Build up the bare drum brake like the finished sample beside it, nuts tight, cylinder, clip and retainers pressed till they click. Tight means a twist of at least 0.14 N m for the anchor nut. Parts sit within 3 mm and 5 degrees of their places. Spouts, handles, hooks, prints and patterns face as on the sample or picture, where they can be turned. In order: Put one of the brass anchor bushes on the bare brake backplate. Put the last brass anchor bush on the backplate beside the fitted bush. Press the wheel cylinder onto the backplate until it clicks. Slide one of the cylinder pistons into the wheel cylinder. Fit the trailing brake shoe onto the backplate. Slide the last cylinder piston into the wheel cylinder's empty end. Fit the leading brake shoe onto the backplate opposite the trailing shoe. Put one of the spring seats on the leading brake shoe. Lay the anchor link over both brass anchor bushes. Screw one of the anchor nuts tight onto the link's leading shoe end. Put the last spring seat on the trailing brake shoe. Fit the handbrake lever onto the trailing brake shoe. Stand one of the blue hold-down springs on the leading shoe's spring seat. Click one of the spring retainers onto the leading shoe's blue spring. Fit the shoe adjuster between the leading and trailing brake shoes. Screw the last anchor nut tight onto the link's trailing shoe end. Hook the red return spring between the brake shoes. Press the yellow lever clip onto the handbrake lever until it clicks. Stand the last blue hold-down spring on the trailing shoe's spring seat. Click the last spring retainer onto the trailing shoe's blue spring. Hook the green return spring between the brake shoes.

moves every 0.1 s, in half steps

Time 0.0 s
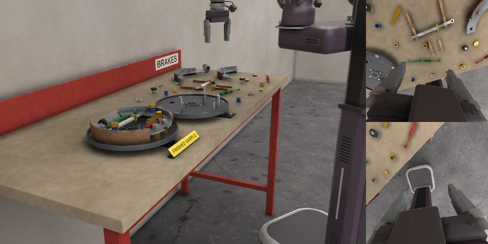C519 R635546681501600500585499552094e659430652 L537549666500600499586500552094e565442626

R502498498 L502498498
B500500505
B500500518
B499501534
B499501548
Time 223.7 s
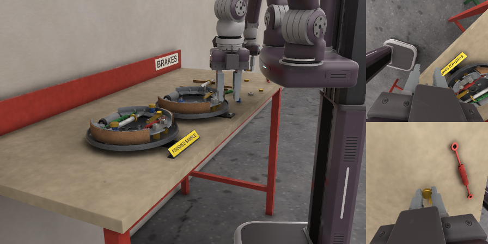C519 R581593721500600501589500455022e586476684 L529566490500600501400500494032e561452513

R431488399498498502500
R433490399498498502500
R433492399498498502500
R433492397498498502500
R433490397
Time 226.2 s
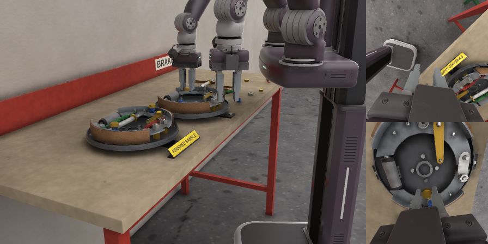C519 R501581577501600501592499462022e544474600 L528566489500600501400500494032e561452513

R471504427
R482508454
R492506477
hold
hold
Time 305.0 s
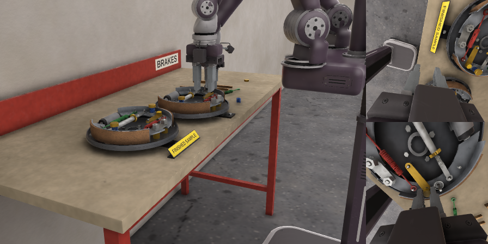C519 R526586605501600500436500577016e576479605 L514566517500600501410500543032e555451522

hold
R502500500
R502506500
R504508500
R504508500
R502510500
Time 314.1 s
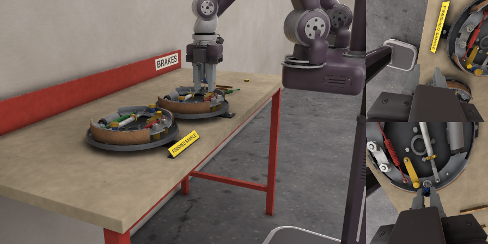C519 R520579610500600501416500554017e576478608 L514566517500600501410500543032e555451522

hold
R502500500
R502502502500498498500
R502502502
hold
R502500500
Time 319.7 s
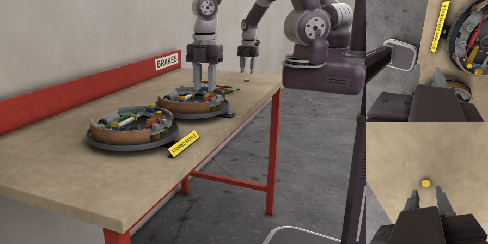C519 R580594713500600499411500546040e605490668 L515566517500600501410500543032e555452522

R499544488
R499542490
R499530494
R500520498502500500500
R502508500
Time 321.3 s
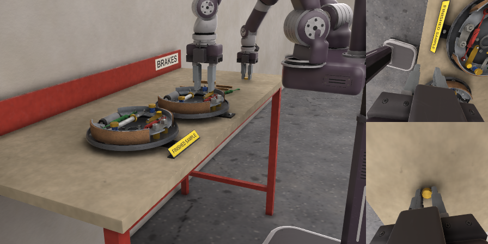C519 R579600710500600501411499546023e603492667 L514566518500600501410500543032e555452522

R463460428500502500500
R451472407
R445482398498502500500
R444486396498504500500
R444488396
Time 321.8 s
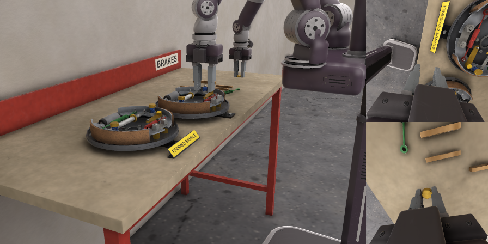C519 R565593686500600502412499548023e595481653 L514566517500600501410500543032e555452522

R444486396498502500500
R446486396e463480444 Le502500500
R446484396498504502500
R444482396
R444480396496502500500
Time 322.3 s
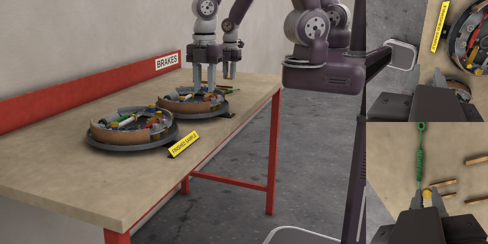C519 R549589659500600502414499550023e586476636 L514566517500600501410500543032e555452522

R446482396496502500500
R443482398498504502500
R443482398
R445482398498502500500
R445482398498502500500
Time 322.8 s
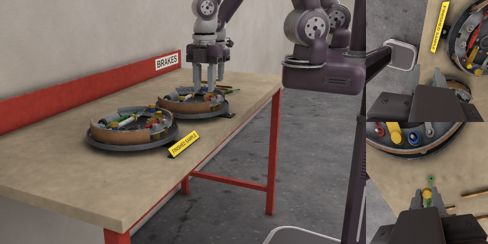C519 R533584631501600502415500553023e579476619 L514566517500600501410500543032e555452522

R447484403498502502500
R452488411496502502500
R464494434
R478502458498502502500
R492504481
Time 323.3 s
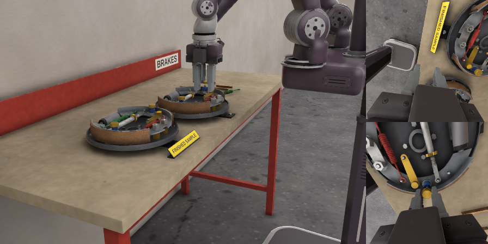C519 R521582611501600501416500554023e574480608 L514566517500600501410500543032e555452522

R498500496
R502498500500500500500
hold
hold
R502500502500498498500
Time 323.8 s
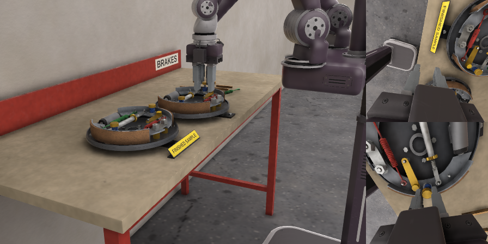C519 R520583610500600501416500554023e574480608 L514566517500600501410500543032e555452522

hold
R502498502
hold
R502502500
R504508500
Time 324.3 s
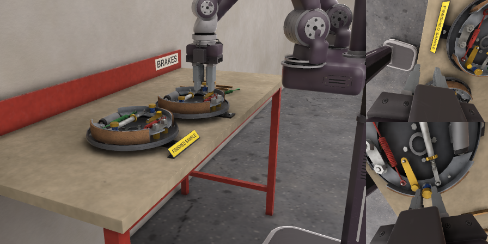C519 R520584610501600501416501554023e573481608 L514566517500600501410500543032e555452522

R504510502
R502510502
R502510500
R504510500
R504516500
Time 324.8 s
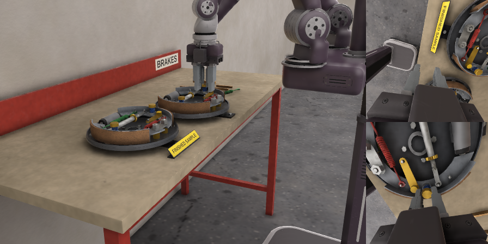C519 R520585610501600501416500554023e573482608 L515566517500600501410500543032e555452522

R504520500
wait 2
R504518500500500498500
hold
L500496504500502500508
R504510500 L502490516500508500500
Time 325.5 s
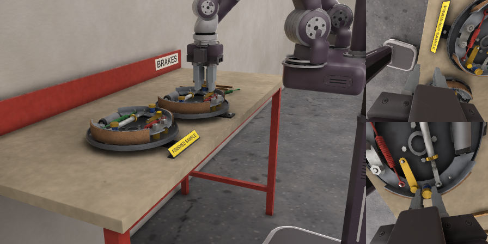C519 R520585610501600501416500554023e572483608 L515566517500600501410500543040e555452522

R504502500500500500500 L507486533500516500500
R504500500 L511492551500536500500
R504500500500500500510 L516502564500554500500
R504500500500500500505 L519508574500562500500
R504494500 L522510582500566500500
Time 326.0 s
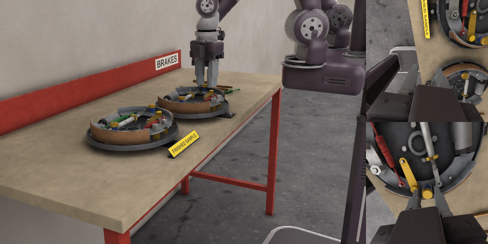C519 R520586610501600501415500553027e573482608 L517565532500600500433500574040e557451529

R504476500 L522512584502566500500
R508458505500502500500 L520512584502564500500
R532454523500510500500 L520512582502564500500
R560462544500520500500 L522512584502564500500
R579474560500528500500 L522512586502564500500
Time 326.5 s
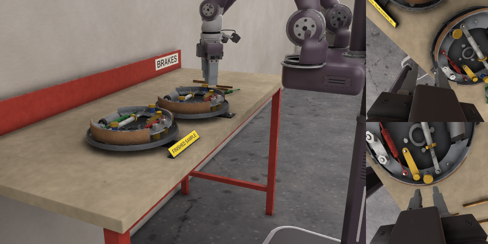C519 R525577613501600501419500558028e579473610 L522569552500600500482500598040e557452540

R592484571500532500500 L522512584502566500500
R595490573500534500500 L520512584502566500500
R596490571500534498500 L520512584502564500500
R596490571500534498500 L520512582502564500500
R596488571500534498500 L520512582502564500500
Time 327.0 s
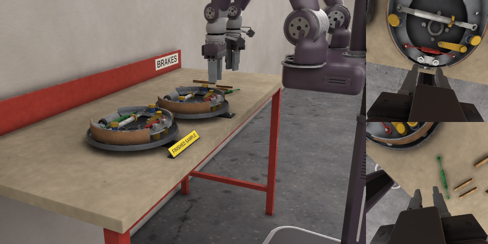C519 R552573634500600500443500582028e595462620 L528573577500600500548500588040e557456553

R596488571500534498500 L520512582502564500500
R596488571500534498500 L520512584502566500500
R596486571502534498500 L520512584502566500500
R596486571502532498500 L518512582502564500500
R596488571502532498500 L518510582502564500500
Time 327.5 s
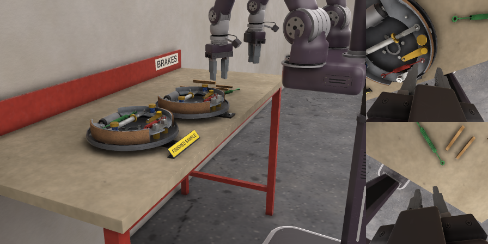C519 R578570653499600500471500596028e611456628 L533576600500600499590500543040e558462567

R594488571502532498500 L518508582502566500500
R592486569500532498500 L518508582502566500500
R584486562500532498500 L518508580502564500500
R566490546502524498500 L518512580502564500500
R543494530502516498500 L518516582502564500500
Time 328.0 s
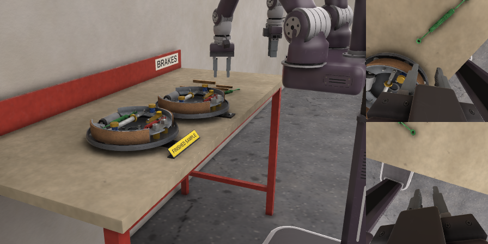C519 R601567670499600499499501600028e623453634 L538579623500600500598500482040e561471580

R523496514 L516522580502564500500
L517524578502564500500
L516526568502562500500
R500498498 L513528555502556500500
L508530539502534500500
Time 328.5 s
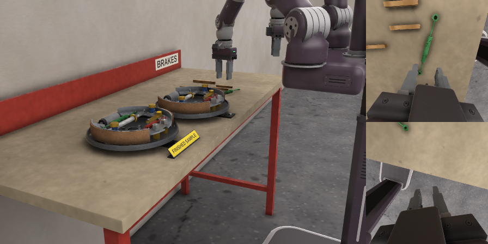C519 R604566672500600500502500600028e624453634 L542586643500600499572499431040e563485592

L506528525
L501518510
L500506500
hold
hold
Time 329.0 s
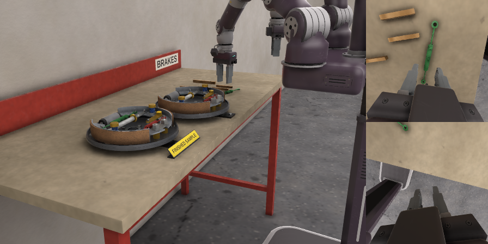C519 R604566672500600500502500600028e624453634 L543590646500600500569500427040e563490595

hold
hold
hold
R500498496 L500498496
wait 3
L497520494500500500484
L493542489
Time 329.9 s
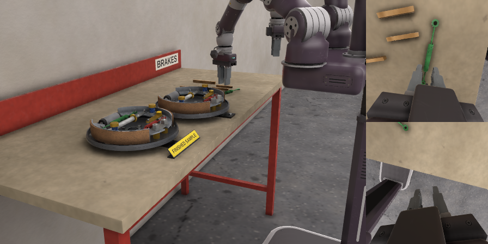C519 R604566672500600500502500600028e624453634 L543594645500600499569499427024e562491595

L493548489
L495544493502500502500
L499534494
R500496496 L502520496
L502508498
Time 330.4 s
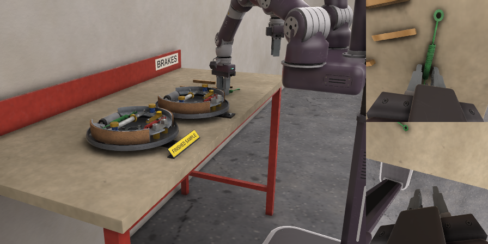C519 R603566672500600500502500600028e624453634 L542603644500600500569500427024e561498597

hold
hold
L500498498500500500476
hold
hold
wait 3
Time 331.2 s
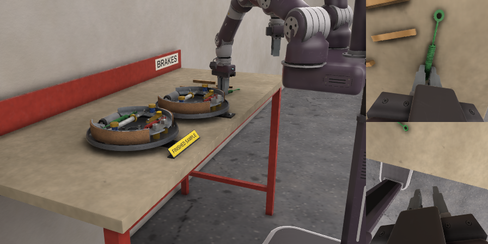C519 R603566672500600500502500600028e624453634 L542603644500600500569500427012e561498597

L500476496
L498454496
L491434487
L482422476500496500500
L466420457500492500500
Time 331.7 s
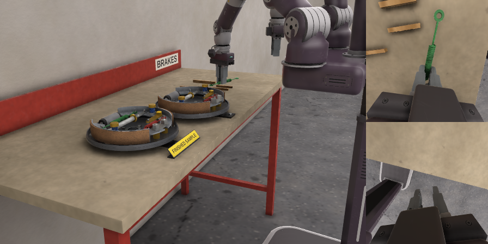C519 R603566672500600500502500600028e624453634 L539588641499600501570501429012e561488593

L450428437498490500500
L439450424498488500500
L430474415498486500500
L426488411498484500500
L426492411500484500500
